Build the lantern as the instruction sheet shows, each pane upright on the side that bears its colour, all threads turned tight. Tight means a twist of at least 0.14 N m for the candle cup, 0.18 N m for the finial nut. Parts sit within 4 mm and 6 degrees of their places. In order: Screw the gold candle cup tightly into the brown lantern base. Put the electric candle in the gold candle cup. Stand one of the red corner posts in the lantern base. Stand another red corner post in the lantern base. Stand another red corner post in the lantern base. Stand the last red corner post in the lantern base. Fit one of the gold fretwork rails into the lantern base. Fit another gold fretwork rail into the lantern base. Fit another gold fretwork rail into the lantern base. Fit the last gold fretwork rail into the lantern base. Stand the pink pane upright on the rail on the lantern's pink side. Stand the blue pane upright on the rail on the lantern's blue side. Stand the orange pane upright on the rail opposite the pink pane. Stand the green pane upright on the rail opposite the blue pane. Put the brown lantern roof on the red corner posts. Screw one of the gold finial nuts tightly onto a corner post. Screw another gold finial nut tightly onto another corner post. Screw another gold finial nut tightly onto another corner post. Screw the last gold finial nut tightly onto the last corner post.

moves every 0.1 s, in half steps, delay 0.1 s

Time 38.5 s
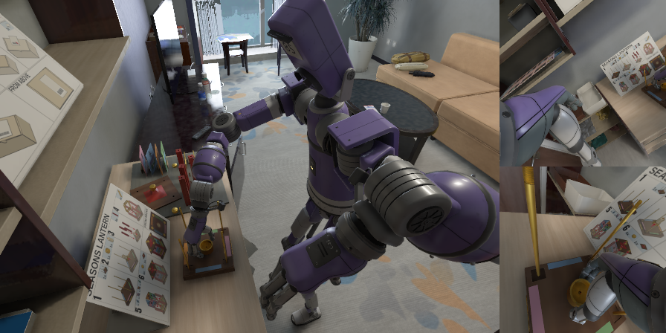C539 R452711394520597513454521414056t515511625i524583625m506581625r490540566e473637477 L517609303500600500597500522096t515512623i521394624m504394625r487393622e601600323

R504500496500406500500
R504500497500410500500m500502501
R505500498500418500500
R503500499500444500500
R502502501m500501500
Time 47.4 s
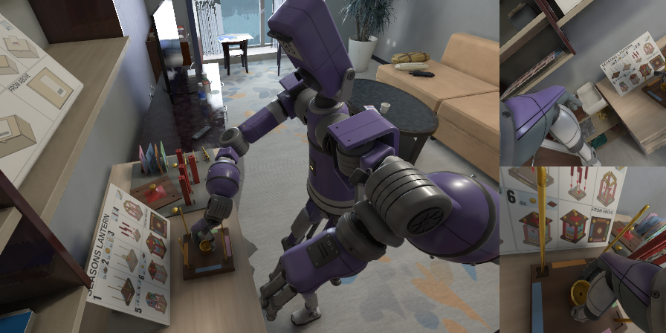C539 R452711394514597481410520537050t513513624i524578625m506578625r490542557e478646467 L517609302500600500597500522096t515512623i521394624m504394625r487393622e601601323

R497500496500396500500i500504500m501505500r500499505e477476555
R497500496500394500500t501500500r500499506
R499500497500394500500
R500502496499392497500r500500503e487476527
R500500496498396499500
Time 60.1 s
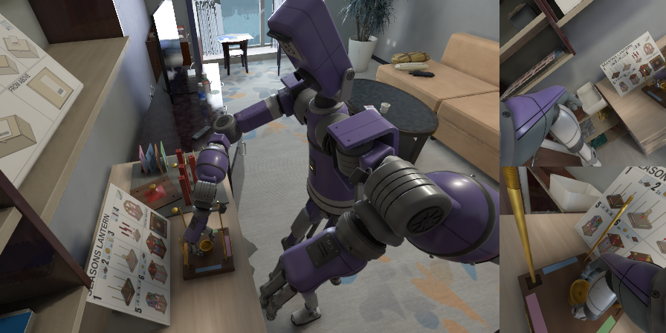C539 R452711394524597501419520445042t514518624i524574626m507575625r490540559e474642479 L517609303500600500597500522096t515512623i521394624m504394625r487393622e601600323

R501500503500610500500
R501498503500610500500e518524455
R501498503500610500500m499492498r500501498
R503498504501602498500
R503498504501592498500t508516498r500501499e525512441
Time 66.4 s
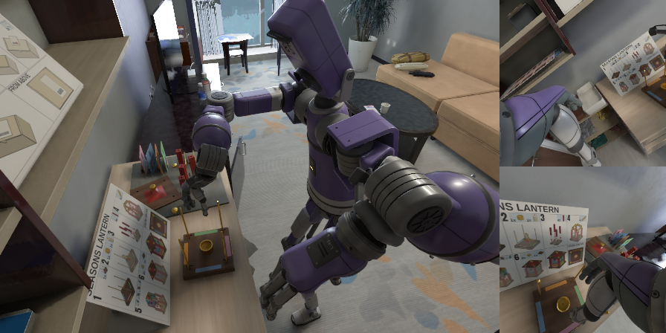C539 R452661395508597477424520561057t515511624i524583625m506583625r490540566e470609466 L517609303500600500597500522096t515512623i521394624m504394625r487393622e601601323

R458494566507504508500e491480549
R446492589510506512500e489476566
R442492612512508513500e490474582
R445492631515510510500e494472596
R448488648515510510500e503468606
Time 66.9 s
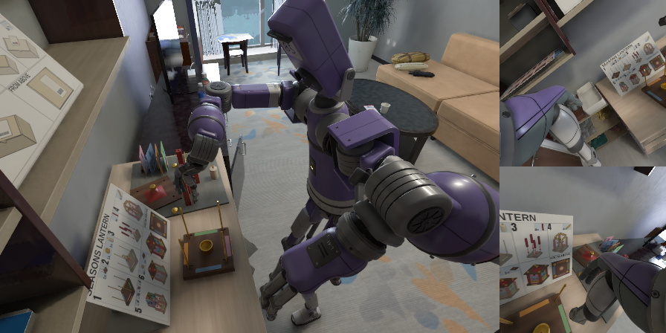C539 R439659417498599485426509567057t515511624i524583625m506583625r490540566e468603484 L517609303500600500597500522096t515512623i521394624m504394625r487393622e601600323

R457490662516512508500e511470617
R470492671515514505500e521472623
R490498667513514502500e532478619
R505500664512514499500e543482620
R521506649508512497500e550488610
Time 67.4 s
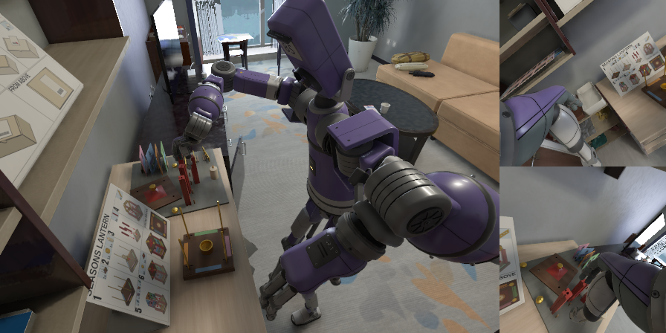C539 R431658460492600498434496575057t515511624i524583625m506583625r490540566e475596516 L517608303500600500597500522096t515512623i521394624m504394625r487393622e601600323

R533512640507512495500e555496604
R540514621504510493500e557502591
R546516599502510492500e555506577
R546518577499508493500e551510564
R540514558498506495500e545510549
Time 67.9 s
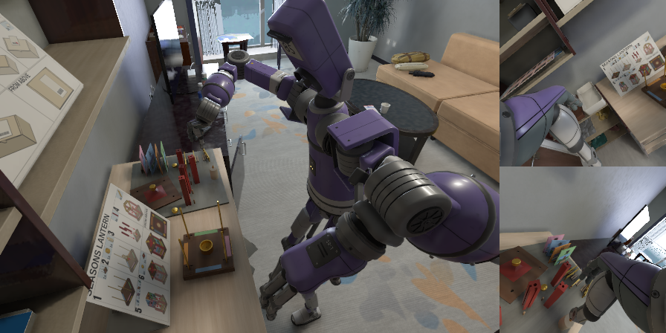C539 R441661492497600501441497581057t515511624i524583625m506583625r490540566e490597539 L517609303500600500597500522096t515512623i521394624m504394625r487393622e601600323

R535516542498506495500e535510538
R523508525
R510504512499502497500
hold
R500500500
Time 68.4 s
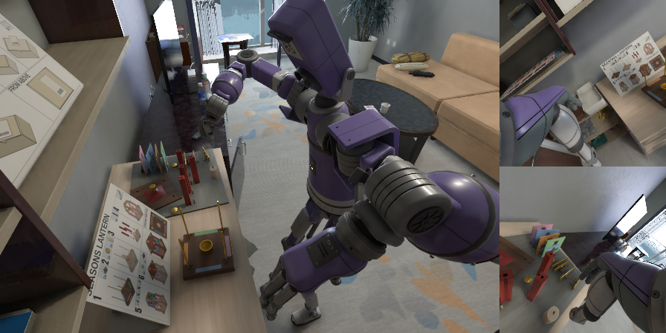C539 R448664501500600500444500583057t515511624i524583625m506583625r490540566e495599545 L517609303500600500597500522096t515512623i521394624m504394625r487393622e601600323

hold
hold
R500514500t500501500i500499500
R498532499t501508500i499496500m500496500r500500499
R500556500t500502500i500498500m500498500r500500501
R500574500t500507500i500496500m500496500r499500500
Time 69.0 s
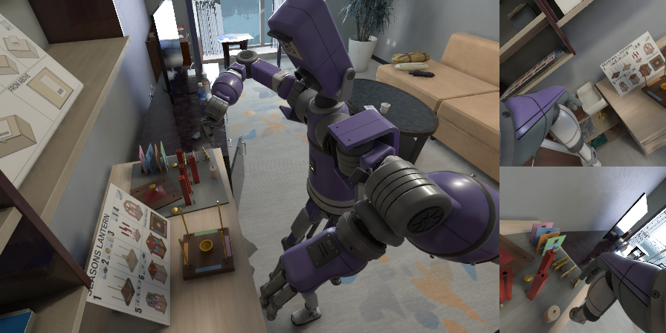C539 R447668500500600500444500583051t515515624i523580625m506581625r490540565e494601545 L517609303500600500597500522096t515512623i521394624m504394625r487393622e601600323

R500588500t500499500i500499500m500499500r500500501
R500594500t500499500
R500592500
R500582500e486544488
R500558500e494540495
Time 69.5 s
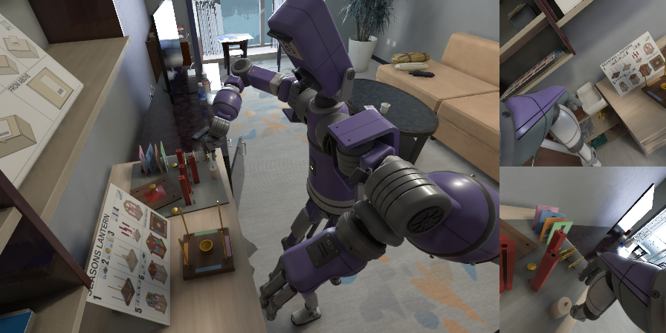C539 R448691501500600500444500583049t515515624i523579625m506579625r490540566e489611541 L517609303500600500597500522096t515512623i521394624m504394625r487393622e601600323

R502536501e497528496
R500516500e499512497
hold
hold
hold
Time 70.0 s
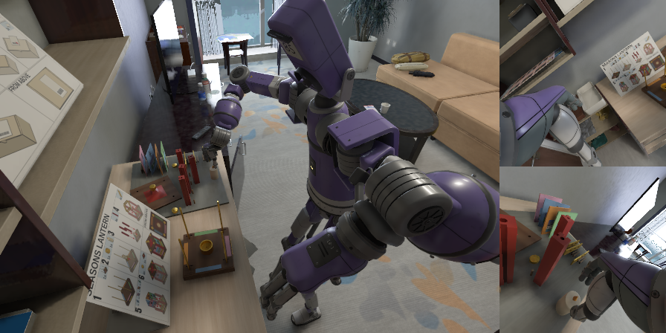C539 R448698500500600500444500583049t515515624i523579625m506579625r490540566e489614540 L517609303500600500597500522096t515512623i521394624m504394625r487393622e601600323

hold
R504504497
R504508496
R502514496
R501522498
R500530500
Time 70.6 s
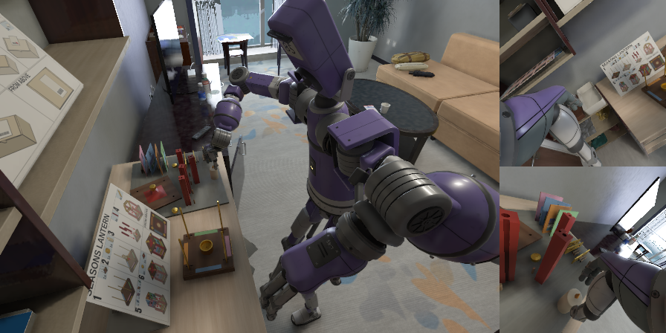C539 R448701500500600500444500583049t515515624i523579625m506579625r490540566e488616539 L517609303500600500597500522096t515512623i521394624m504394625r487393622e601600323

R500532500500498500500
R500528500
R500522500
R500514500
R500504500
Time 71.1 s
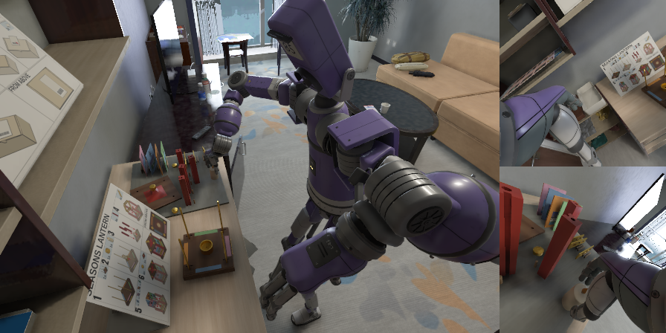C539 R448707500500600500443500582049t515515624i523579625m506579625r490540566e487619537 L517609303500600500597500522096t515512623i521394624m504394625r487393622e601600323

hold
hold
Rt500505500i500495500m500495500
Rt500511500i500489500m500489500
Rt500504500i500498500m500499500
Rt501511498i500496499m500496499r500500498
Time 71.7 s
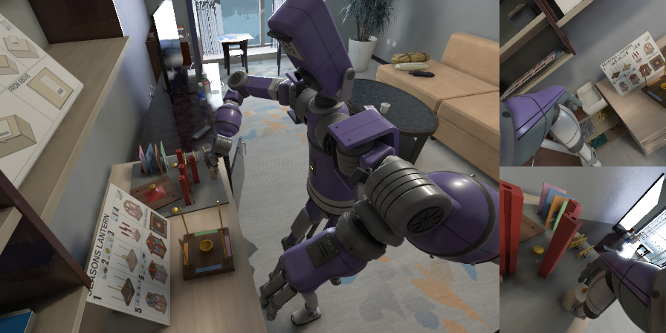C539 R448707500500600500443500582035t515522625i523572625m506572625r490540566e487619538 L517609303500600500597500522096t515512623i521394624m504394625r487393622e601600323

Rt500502500i500497500m501497500r499500500
Rt500503500r499500500
Ri500500501m501500500r500500501
Rt501511497i500498499m500498498r501500498
Rt502520495i499494498m499494497r501500497
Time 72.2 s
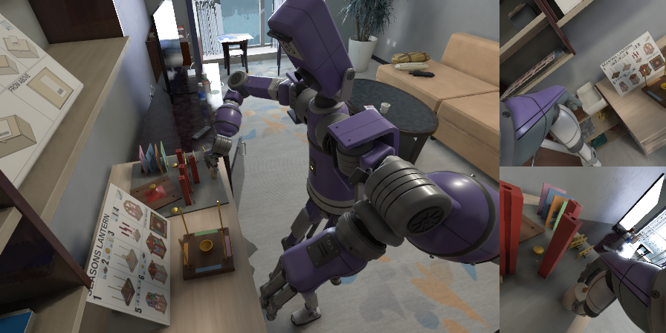C539 R448707500500600500443500582033t515524624i524572626m507572625r490540566e487619538 L517609303500600500597500522096t515512623i521394624m504394625r487393622e601600323

Rt502521494i499491497m499491497
Ri499489497m499489497r500500497
Rr500500497
Ri499489498
Rr500500497
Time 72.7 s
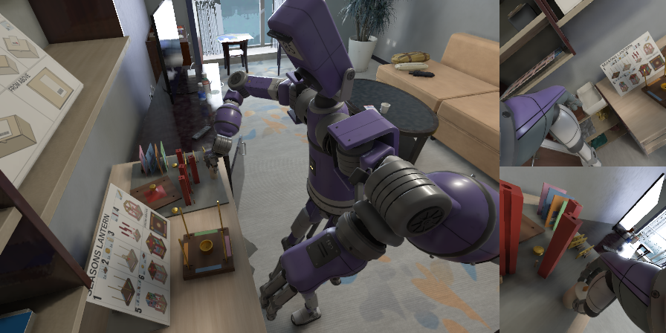C539 R448707500500600500443500582030t516526624i524571625m506571625r490540561e487619538 L517609303500600500597500522096t515512623i521394624m504394625r487393622e601600323

hold
Rr500501497
R500492500
R500480500
R500472500r499501499
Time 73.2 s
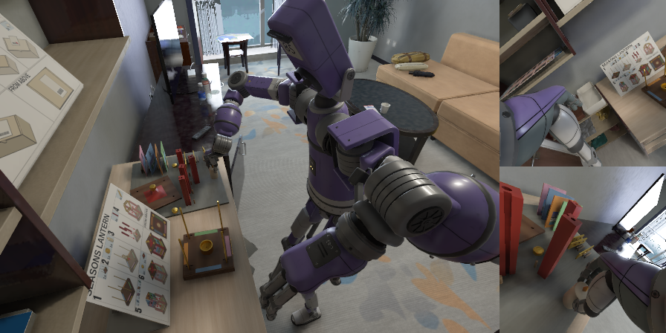C539 R448706500500600500443500582030t516526624i524571625m506571625r490541557e487618538 L517609303500600500597500522096t515512623i521394624m504394625r487393622e601600323

R500470500
R500478500
R500490500r500501499
hold
hold
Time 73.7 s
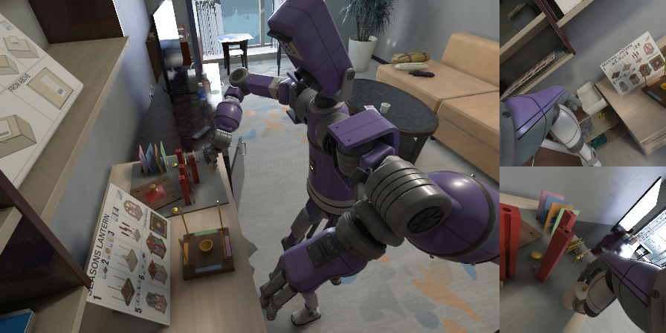C539 R448701500500600500443500582030t516526624i524571625m506571625r490543556e488617540 L517609303500600500597500522096t515512623i521394624m504394625r487393622e601600323

R500484500e498488499
R500464500
R500438496
R501418489501498498500
R500408473501492498500
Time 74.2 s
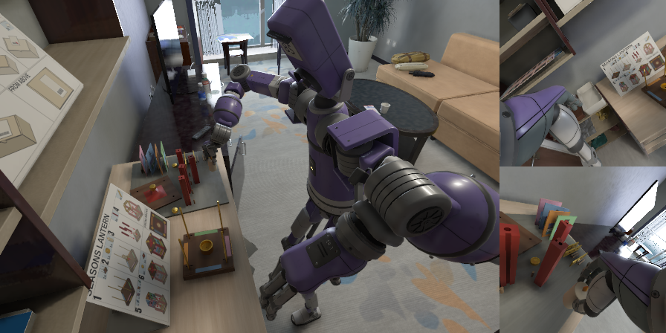C539 R448689499500600500443500582030t516526624i524571625m506571625r490543556e490612542 L517609303500600500597500522096t515512623i521394624m504394625r487393622e601601323

R502410456500488500500e494462490
R502424434500482500500e478462473
R503442414500476500500e464468455
R506468400500470500500e454480441
R506482395500470500500e452486431
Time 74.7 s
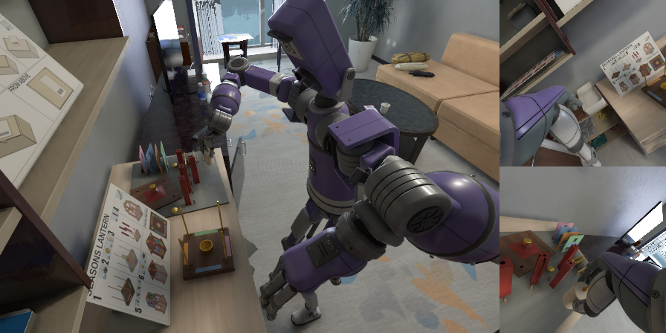C539 R449672480500600500428500570030t516526624i524571625m506571625r490543556e483603533 L517609303500600500597500522096t515512623i521394624m504394625r487393622e601600323

R504494394500470500500e453492425
R505498393498470499500e458492423
R504502390498470499500e463496419
R505500393498470499500e469498419
R505498393498468499500e474498422
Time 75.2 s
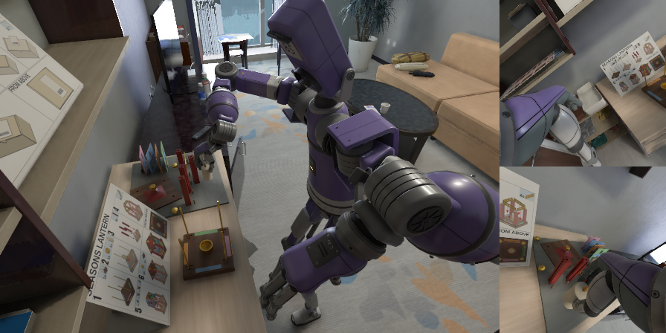C539 R450671452500600500412500548030t516526624i524571625m506571625r490543556e473602512 L517608303500600500597500522096t515512623i521394624m504394625r487393622e601600323

R505500393498468499500e477502421
R505498393497470501500e482500419
R506500391499470502500e487502419
R505500393499470502500e493502420
R505502393498468499500m500491498e497504422
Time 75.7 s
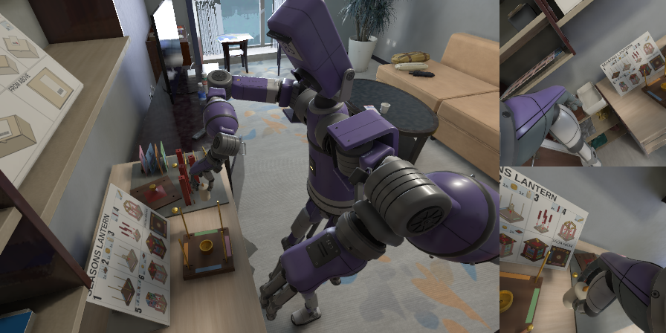C539 R452671424500600500402501522030t516526624i524571625m506571625r490543556e468602491 L517609303500600500597500522096t515512623i521394624m504394625r487393622e601600323

R504510394498468499500e499510426
R504522399498470499500e503520428
R505542406497474501500e506530429
R505562420497478501500
R503578445498484499500
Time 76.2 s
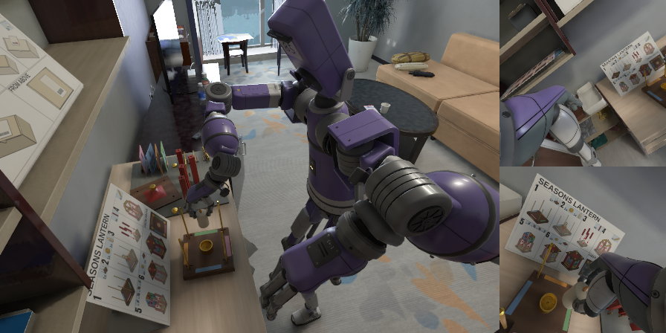C539 R453679398501600499400501497030t516526624i524571625m506571625r490543556e469608471 L517609302500600500597500522096t515512623i521394624m504394625r487393622e601600323

R500580469500490500500
R499566488
R499544497
R500522500497500501500e501508498
hold
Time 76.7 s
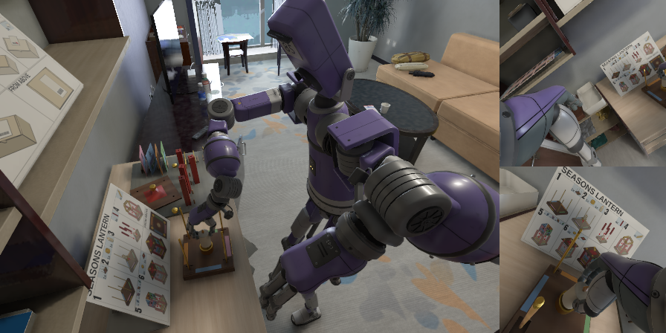C539 R453694393502600499400502492030t516526624i524571625m506571625r490543556e471617466 L517609303500600500597500522096t515512623i521394624m504394625r487393622e601600323

hold
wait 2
R497502501502500501500
R497506501504500502500
hold
R500504500502500501500
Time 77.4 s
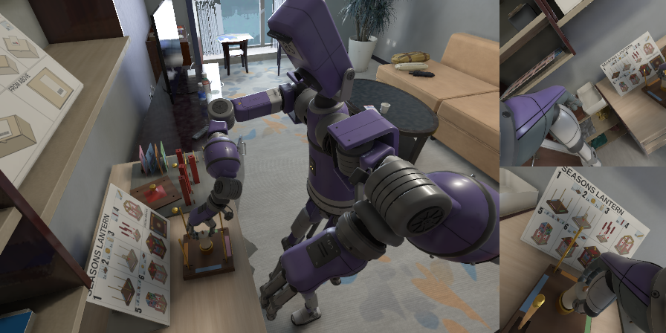C539 R453695394501600500400501492030t516526624i524571625m506571625r490543556e471618466 L517609303500600500597500522096t515512623i521394624m504394625r487393622e601600323

R500506500
R500508500
R501508498
R501506498
R500504500
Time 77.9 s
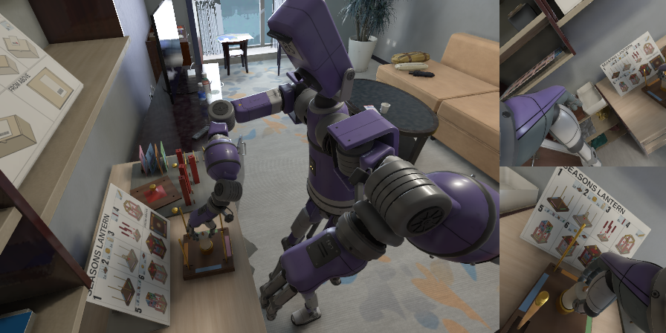C539 R453696394500600501400500492030t516526624i524571625m506571625r490543556e471619465 L517609303500600500597500522096t515512623i521394624m504394625r487393622e601600323

hold
R500502500
hold
hold
hold
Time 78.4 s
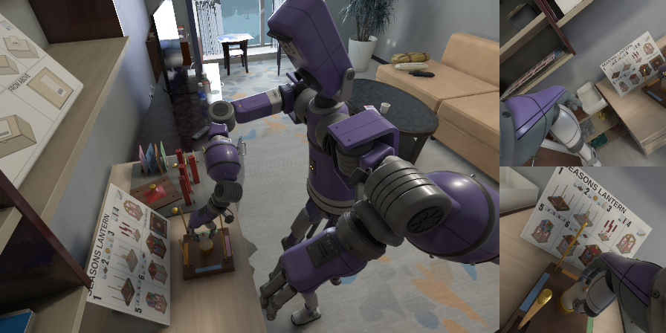C539 R453697394500600501400501492030t516526624i524571625m506571625r490543556e471619465 L517609303500600500597500522096t515512623i521394624m504394625r487393622e601600323

R500504500
R500510500
R502514501
R500512500
hold
hold
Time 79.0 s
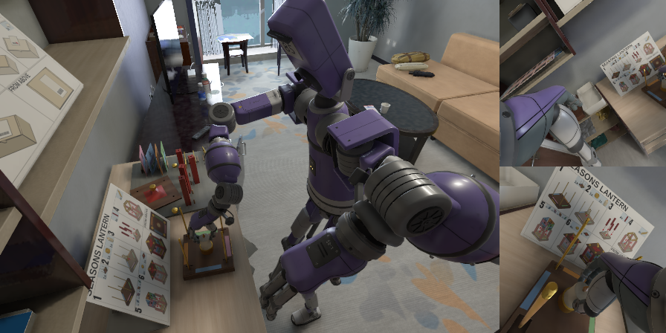C539 R453699393500600501400500492030t516526624i524571625m506571625r490543556e471621465 L517609303500600500597500522096t515512623i521394624m504394625r487393622e601600323

hold
Rt501515496i498492498m500493497
R499502502t500505499i499497499m500498499
Rt500499500i500501500m500501500
R499500502t500499500i501502500
Rt500499500i501502500m500502500
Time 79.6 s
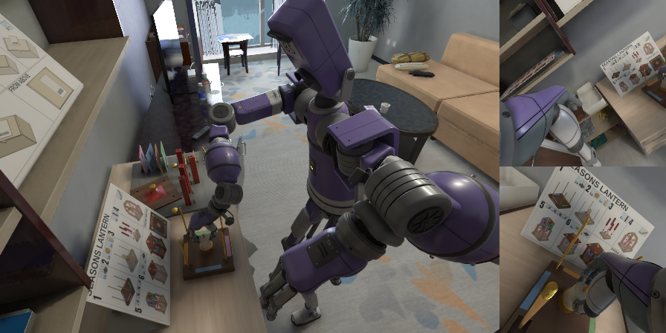C539 R453699394500600501400500492033t516524624i524572625m506572625r490543556e471621465 L517609303500600500597500522096t515512623i521394624m504394625r487393622e601600323

Rt500498500i500503500m500503500
Rt500494500i500505500m500506500r500499502
Rt500493500r500499505
Rr500499505
Rr500499506
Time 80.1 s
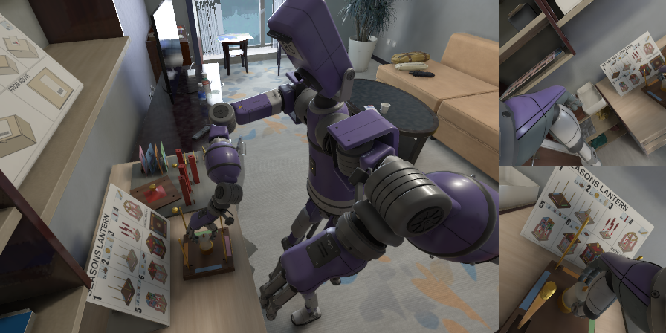C539 R453699394500600501400501492045t516518624i524577625m506578625r490542559e471621465 L517609303500600500597500522096t515512623i521394624m504394625r487393622e601600323

Rr500499505
Rr500499504
hold
Rr500500501
R500498500r500500501
R500490500
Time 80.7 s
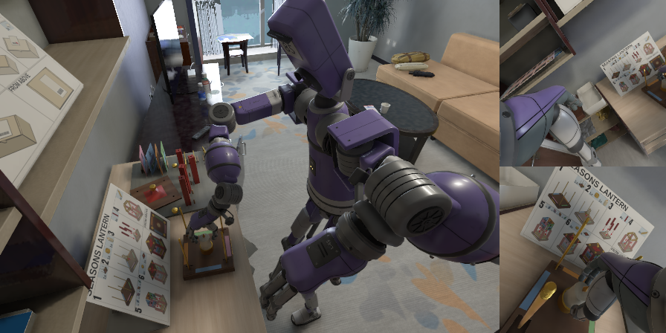C539 R453699394500600501400501492047t516516624i524578625m506578625r490540565e471621465 L517609303500600500597500522096t515512623i521394624m504394625r487393622e601600323

R500480500
R500468500
R500462500e496472503
R500466500
R500476500
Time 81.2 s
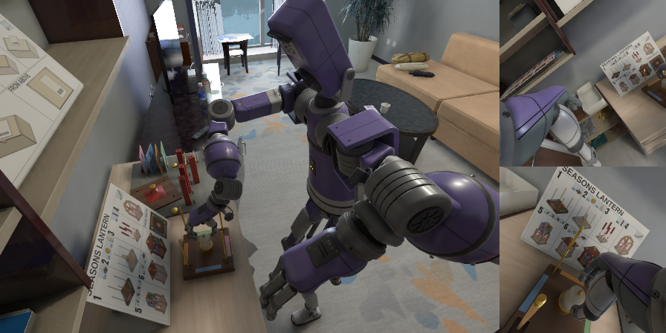C539 R453692394500600500400500492047t516516624i524578625m506578625r490540566e471615466 L517609303500600500597500522096t515512623i521394624m504394625r487393622e601601323

R500488500
hold
hold
hold
R500484500t499504500i499495500m500495500
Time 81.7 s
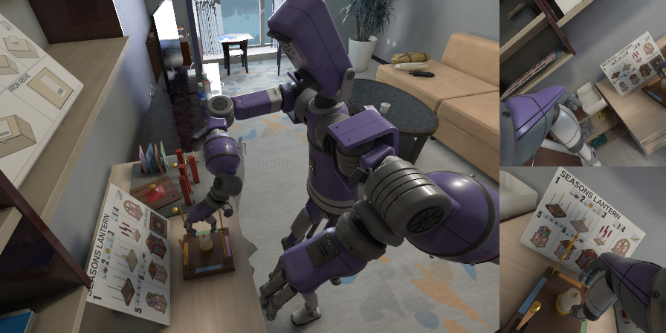C539 R453690394500600501400501492047t516516624i524578625m506578625r490540566e470615466 L517609303500600500597500522096t515512623i521394624m504394625r487393622e601601323

R499466502
R496440507t500503500i499499500m500499500
R493424519t501514498i499495499m500495498r500500498e495450527
R483414534500496500500t500501500i501500500m500499500r501500500e495442547
R473420554t501508499i500495500m500494499r500500499e494446566
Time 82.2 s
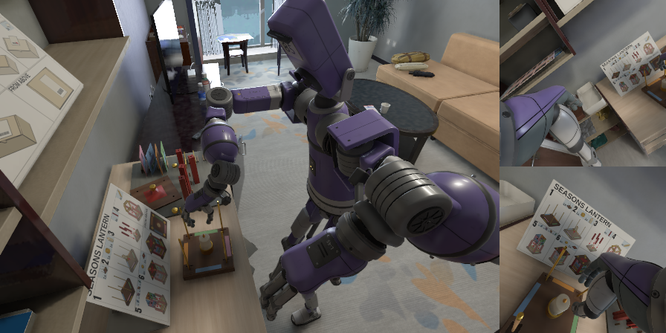C539 R451674397500600500400500491031t516526623i523572625m506572624r490540565e469605473 L517609302500600500597500522096t515512623i521394624m504394625r487393622e601600323

R466440572501494498500t499494501i501502501m500501501r500500501e494460584
R460458585501492498500t500496501e497472595
R457474590500492500500i500502500e503484600
R454484596500492500500e510492601
R455492594500492500500e514498597
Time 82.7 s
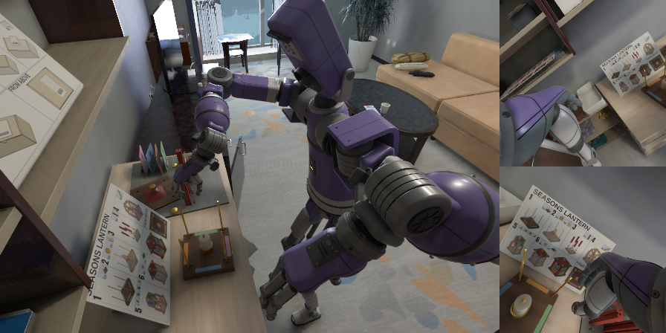C539 R440663420500600500401500484037t515521624i524573625m506573625r490540566e469598497 L517609303500600500597500522096t515512623i521394624m504394625r487393622e601600323

R453496593500494500500e520502593
R452496595500494500500e525504589
R452498597500492500500e530506587
R454512596500492500500e531514581
R457518590499492502500e532514570
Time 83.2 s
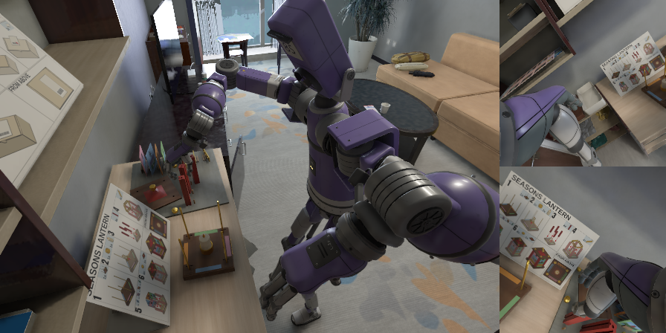C539 R428663444500600500403500477037t515521625i524573625m506573625r490540566e476600521 L517609303500600500597500522096t515512623i521394624m504394625r487393622e601600323

R463538578500494500500
R473554558500496500500
R485550530
R495536511
R499520502
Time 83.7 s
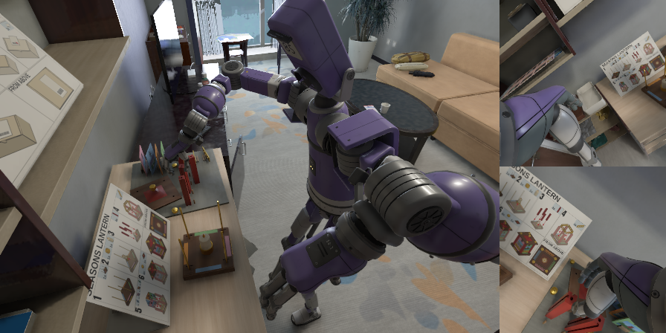C539 R422674457500600500403500474037t515521625i524573625m506573625r490540566e480606529 L517609303500600500597500522096t515512623i521394624m504394625r487393622e601600323

R500508500
hold
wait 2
R503502495
R504508491500498500500
R504514493
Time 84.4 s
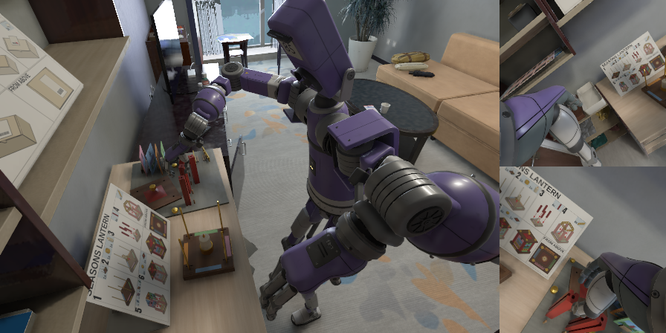C539 R422675457500600500403500474037t515521625i524573625m506573625r490540566e479606528 L517609303500600500597500522096t515512623i521394624m504394625r487393622e601600323

R501520498
R500528500
R500532500
R500534500
R500532500
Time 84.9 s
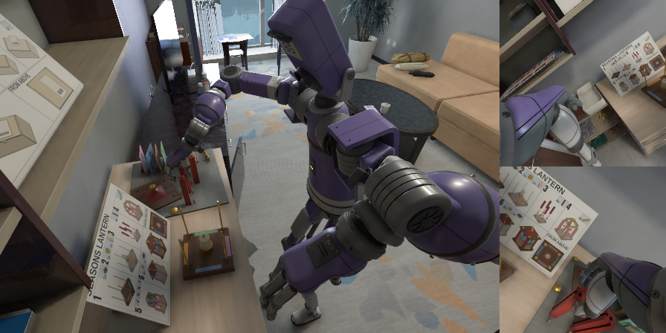C539 R422682456500600500404500474037t515521625i524573625m506573625r490540566e479610527 L517609303500600500597500522096t515512623i521394624m504394625r487393622e601600323

R500526500e496506494
R500520500
R500510500
hold
hold
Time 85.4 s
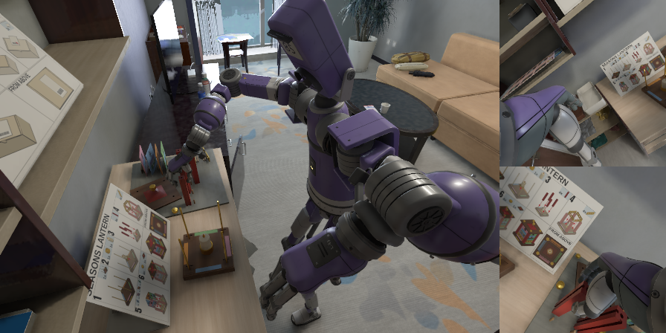C539 R422687456500600500404500474037t515521625i524573625m506573625r490540566e478612526 L517609303500600500597500522096t515512623i521394624m504394625r487393622e601600323

Rt500504500i500498500m500498500
Rt500506500i500496500m500496500
Rt500506500i500496500m500496500
Rt500505500i500496500m500496500
Rt500505500i500496500m500496500
Rt500504500i500496500m500496500
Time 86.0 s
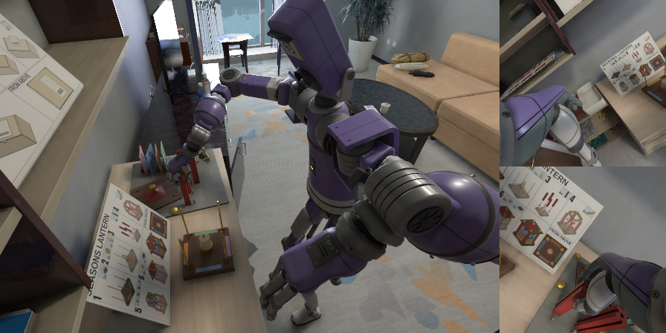C539 R423687456500600500404500474024t515528625i524568625m506567625r490540566e478612526 L517609303500600500597500522096t515512623i521394624m504394625r487393622e601600323

Rt500504500i500496500m500496500
Rt500499500i500496500m500498500
Rt500510497i500497499m500497499r500500499
Rt502520493i499493498m500493497r500500497
Rt503529489i498489496m500489495
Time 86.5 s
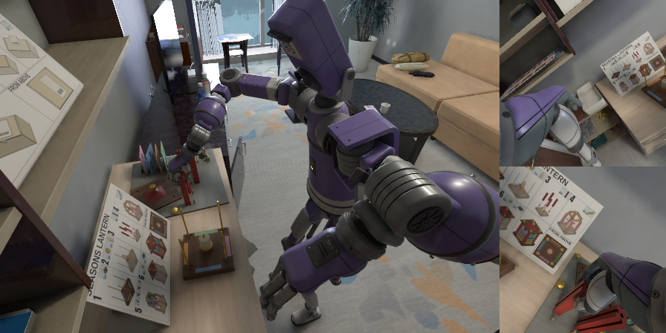C539 R422687456500600500404500474020t515531624i524565625m506565625r490540565e478612526 L517609303500600500597500522096t515512623i521394624m504394625r487393622e601600323

Rt503526490m499488495r500500497
R500500500i498487496m499487495r500500497
hold
Rr500500497
hold
Rr500501497
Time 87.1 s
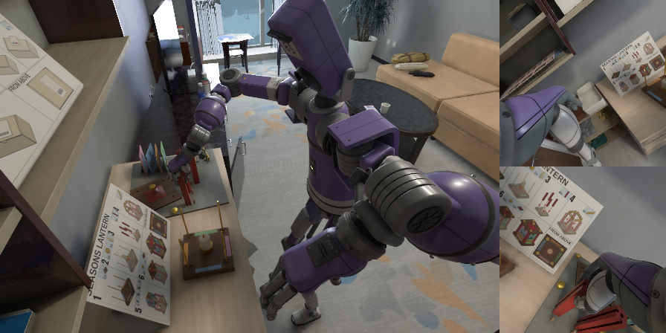C539 R422687456500600500404500474018t515532624i523565625m506565625r490540559e478612526 L517609303500600500597500522096t515512623i521394624m504394625r487393622e601600323

hold
hold
R500492500r500501498
R500480500
R500468500
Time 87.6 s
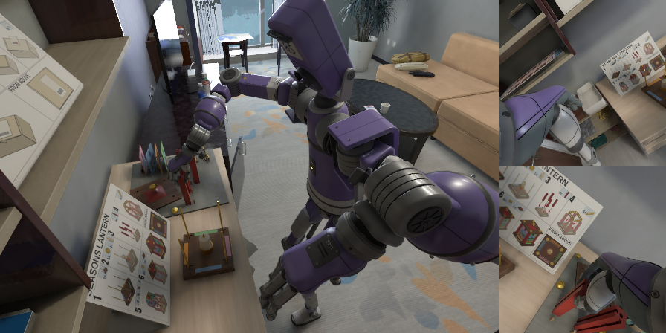C539 R423685456500600500404500474018t515532624i523565625m506565625r490542556e478611526 L517609303500600500597500522096t515512623i521394624m504394625r487393622e601600323

R500462500
R500466500
R498476499
hold
R500498500
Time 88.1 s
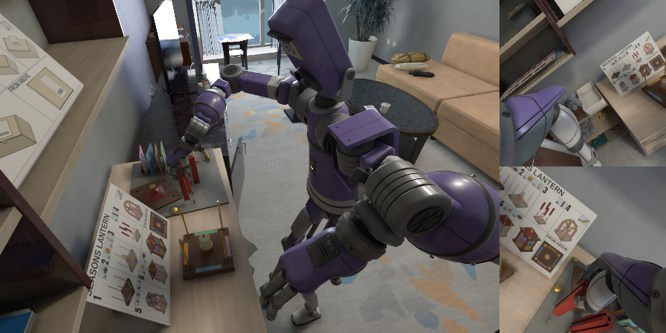C539 R422679456500600500404500474018t515532624i523565625m506565625r490542556e479608527 L517609303500600500597500522096t515512623i521394624m504394625r487393622e601600323

hold
hold
R501492494500494500500
R503482486500488500500
R505470476500480500500
R507460468500472500500
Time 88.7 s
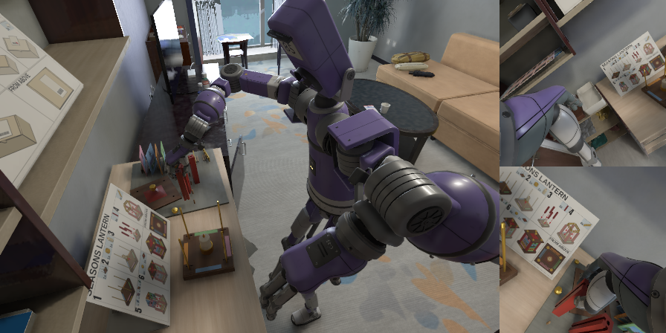C539 R423675453500600500406500466018t515532624i523565625m506565625r490542556e479606527 L517609303500600500597500522096t515512623i521394624m504394625r487393622e601600323

R508452462500466500500e497470492
R507450459500462500500e496470489
R510450458500462500500t502524491r500501500e497474487
R510450458497464501500e497478487
R508448457497462501500
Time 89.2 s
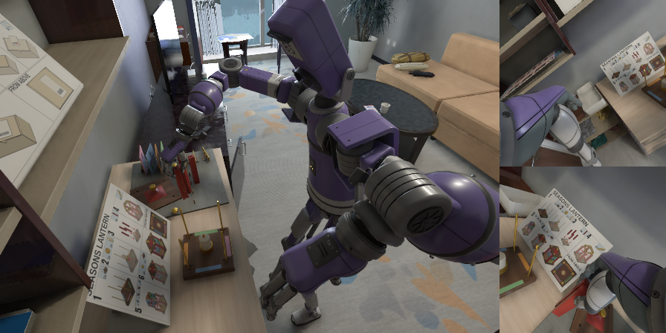C539 R425662443499600499422499437018t515532624i523565625m506565625r490543556e478599524 L517608303500600500597500522096t515512623i521394624m504394625r487393622e601600323

R510452458500462500500
R508448457499462502500
R510450458500462500500
R509450460498462499500
R510448458498462499500
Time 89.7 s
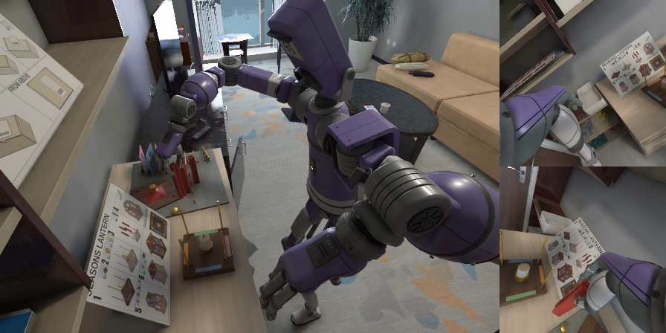C539 R428649432500600499448498415018t515532624i523565625m506565625r490543556e476597518 L517609303500600500597500522096t515512623i521394624m504394625r487393622e601600323

R509450460500464500500
R508450457499462502500
R508452457499462502500
R509454460500464500500
R509456460500464500500e488490449
